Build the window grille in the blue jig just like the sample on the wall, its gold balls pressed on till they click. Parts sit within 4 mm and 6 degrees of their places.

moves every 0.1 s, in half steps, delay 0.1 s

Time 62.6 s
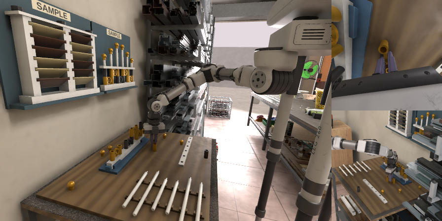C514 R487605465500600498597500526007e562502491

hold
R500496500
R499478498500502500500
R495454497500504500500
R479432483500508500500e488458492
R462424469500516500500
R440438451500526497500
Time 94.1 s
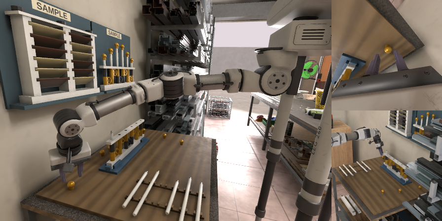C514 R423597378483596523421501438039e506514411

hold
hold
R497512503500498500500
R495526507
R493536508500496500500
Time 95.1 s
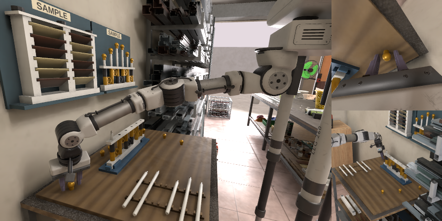C514 R420607380482596522424501435039e507520406

hold
hold
hold
R500498500500502500500
R504480505500504500500
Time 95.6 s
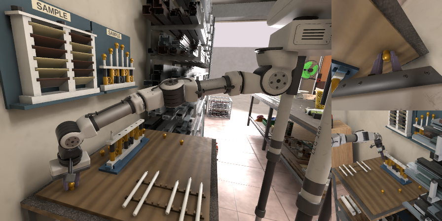C514 R420607380482596522424501435022e507521406

R509456511500510500500
R522436531500526500500
R536428548500542500500
R545424559500552500500e505438570
R548424559499554498500
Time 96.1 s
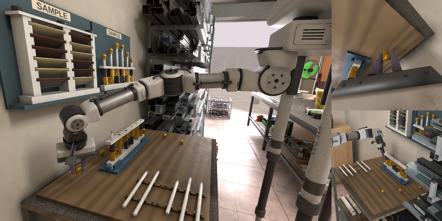C514 R425593387487596526411500453021e506512417

R548424559499554498500
R548424559499554498500
R549424561502556499500e520448553
R548422559502556499500e523442548
R546424558499554498500
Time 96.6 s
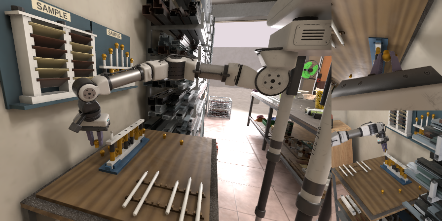C514 R438573403501596530400501501021e510497433

R545428556499552498500
R536442545500542497500
R525458531502530499500
R513480516
R504492505500504500500
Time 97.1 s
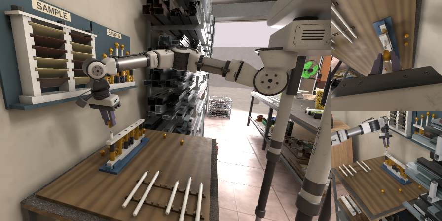C514 R446557415512595527407501537021e516487444

hold
R500500500
R500502500
R500514500
R500524500500502500500
R502528499e499506498
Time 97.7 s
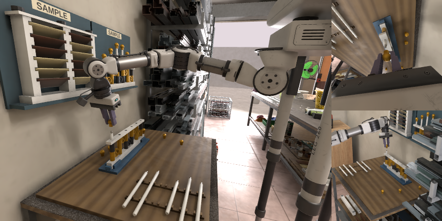C514 R447558415512595527407502537021e516487445

R500522500
R500518500
R500514500
R500510500
hold
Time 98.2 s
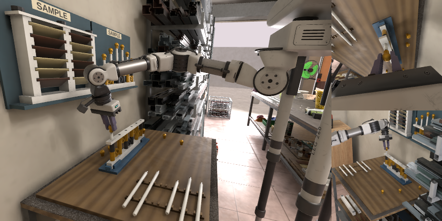C514 R447564415513595527407502538021e515489445

hold
hold
R500506500
R500510500
R500514500
R500514500
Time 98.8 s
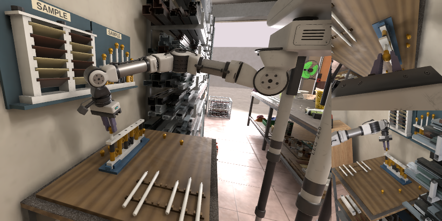C514 R447565415513595527407502538021e515490445

R500516500
hold
hold
R500510500500500500511
R501504502500500500516
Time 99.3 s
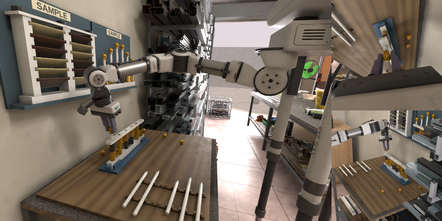C514 R447565415513595527407501538021e515490444

hold
R498502501
hold
R500500500
hold
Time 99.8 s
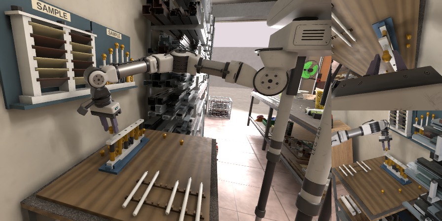C514 R447565415513595527407502538037e515491445

R500496500
R498476501
R500454500498500501500
R510446497497500503500e516464513
R525456493491498502500
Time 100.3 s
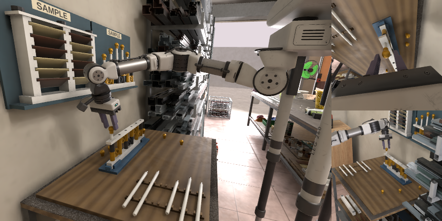C514 R447562415513595527407501538037e516488445

R544488485481498505500
R566524480473498508490
R581546476466496512500e564516595
R590554471463496512500e572526596
R593558469462498513500e576540591
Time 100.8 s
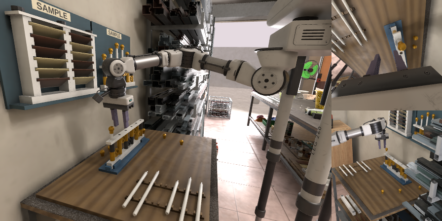C514 R458558412507599513407502536037e527485461

R592558467462498513500e583548587
R593556469460496511500e588558581
R593556469460496511500e592568573
R593556469462496513500e598578565
R593556469462496513500
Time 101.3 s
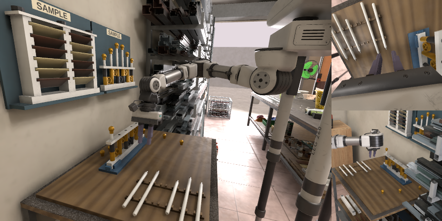C514 R484574404494597475405502532027e548498483

R589558470462496513500e610588545
R586560472462496513500e615590531
R583564472462496513500e617590518
R577564474463496512500
R558554479471498508500
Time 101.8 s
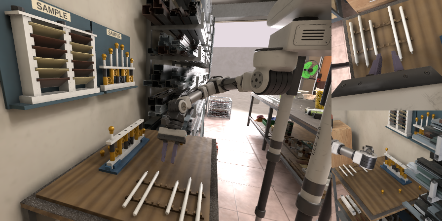C514 R505587397485583446404501529027e577521494

R538538487479498506500
R519520495
hold
hold
R500500500
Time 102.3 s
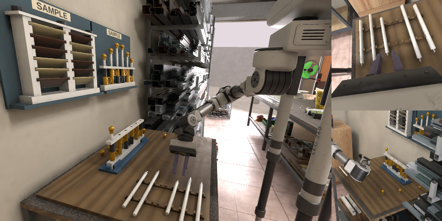C514 R516597393481570431404500527027e592533493

R499502498
R498510491
R495518484
R493526475
R492528473
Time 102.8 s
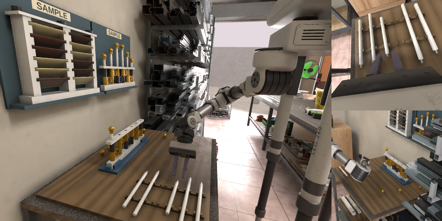C514 R515599392481570431404501527027e590534493

R494524477
R495518481500500500472
R497512490
hold
hold
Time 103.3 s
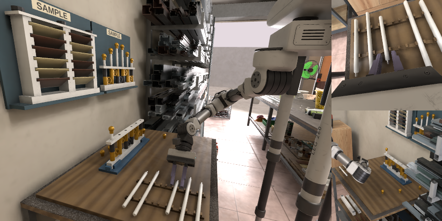C514 R514605386481570431404501527027e585540490

hold
hold
R500496500
R500478500
R497456505503496503500e496470511
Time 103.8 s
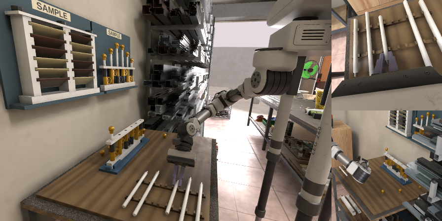C514 R514605386481570431404501527010e585540490

R489446527510488510500e491448518
R479444548517478517500
R472446564523470522500
R468446575527466527500
R466446579530466527500
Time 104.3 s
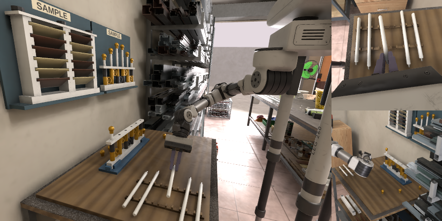C514 R511593393482574436402490516010e583526494

R465446577530466527500
R465446577530466527500
R463444578528466529500
R463444578528466529500e514446504
R463446578530464527500
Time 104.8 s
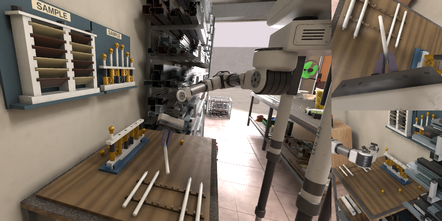C514 R501577416478585452410463475010e585510497

R463444578530464527500
R463444578528466529500
R463444578528466529500
R462444577530466527500e514472499
R463444576530466527500e517474499
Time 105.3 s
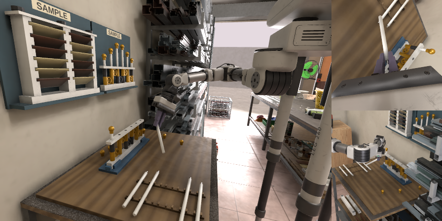C514 R491562436468589467436454439010e590501497

R462442577530466527500
R462442577530464527500
R461442575530464527500
R461444575528466529500
R463446576528466529500e513502500
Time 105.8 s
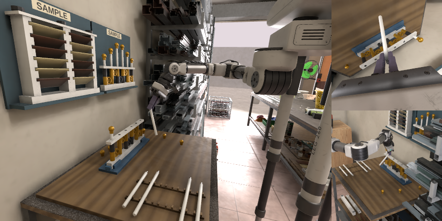C514 R480547457454586478471462412010e593497497

R463452576528466529500
R461462575531466529500
R459480577531466529500
R462494574530466527500
R469508561523472522500
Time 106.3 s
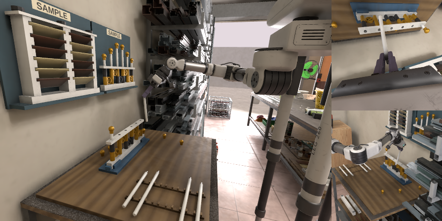C514 R470536477438576482508483402010e595502497

R477512544517480517500e494534499
R488510523509490508500e497512500
hold
R500500500
R500500500500500500500
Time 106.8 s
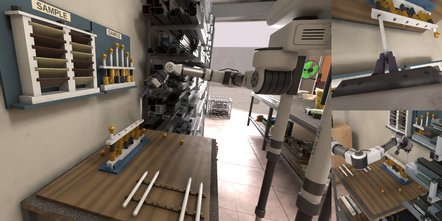C514 R464538487431570481524498403010e594509497

hold
hold
R498502501
R497508503
R498512501
R500512500
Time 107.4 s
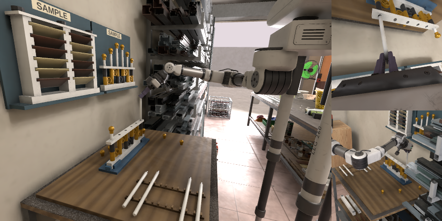C514 R464539487431570481525498403010e594510497

R502510499
R502512499
R502512499
R502512499
R500510500
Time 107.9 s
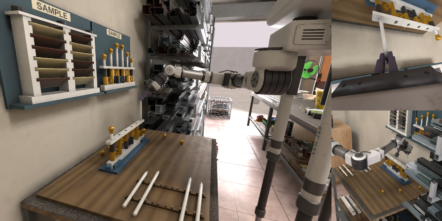C514 R464542487431570481524498403010e594512497

R500510500
R500512500
R500512500
R500512500
R500512500
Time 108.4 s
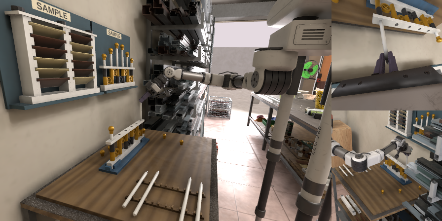C514 R464545487431570481524498403010e594513497

R500512500
R500510500
R500510500
R500512500
R500512500e503500500
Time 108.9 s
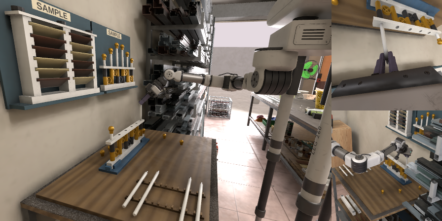C514 R464548487431570481524498403010e594515497

R500512500
R500510500
R500510500
R500512500
R503512500
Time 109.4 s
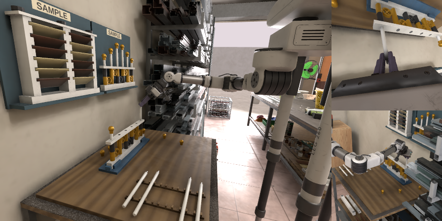C514 R464551487431570481524498403010e595516497

R502512499
R500512500
R500512500
R500510500
R500510500
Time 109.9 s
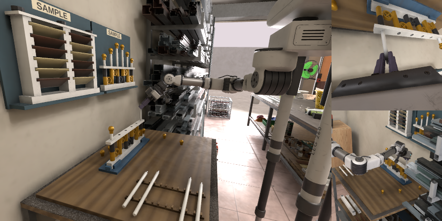C514 R464555487431570481524498403010e595518497

R500510500
R500512500
R501512502
R500512500
R500510500
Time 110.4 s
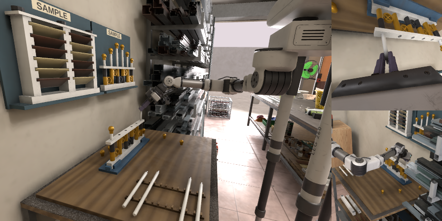C514 R464558487431570481524498403010e595520496

R500510500
R500512500e500498500
R500512500
R500510500
R502512499
